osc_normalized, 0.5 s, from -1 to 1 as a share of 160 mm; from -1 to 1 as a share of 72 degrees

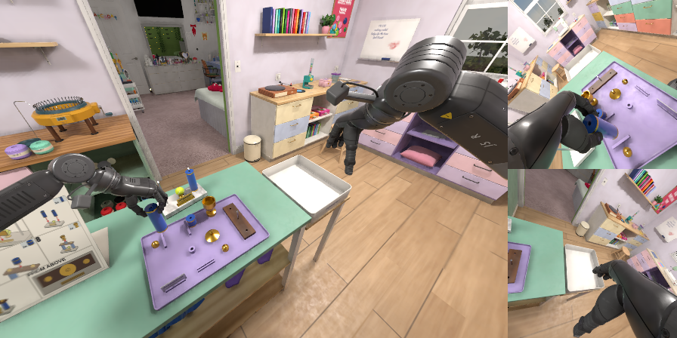R 457 -209 381, 0 0 -100, 100 0 0, 96, tips 15 -12 123, 21 106 124, 4 106 125, -13 107 122, -28 104 102. L 442 322 181, 0 0 -100, -50 87 0, 26, tips 15 -25 124, 24 -65 125, 6 -67 125, -10 -40 57, -21 -41 52. Base. Head 0 37. Camera 86 2 621, 79 0 -61, 1 -100 0

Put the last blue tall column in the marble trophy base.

[0.002, 0.000, -0.001, 0.000, 0.000, 0.000, -1.00, 0.000, 0.000, 0.000, 0.000, 0.000, 0.000, 0.000, 0.000, 0.000, 0.000, 0.000, 0.000, 0.000, 0.000, 0.000, 0.561, 0.213, 0.363, 0.002, -0.003, 0.172, 0.75, 0.000, 0.000, 0.000, 0.000, 0.000, 0.000, 0.000, 0.000, 0.000, -0.005, -0.015, -0.008, 0.000, 0.000, 0.000, 0.000, 0.000, 0.000, 0.000, 0.000]
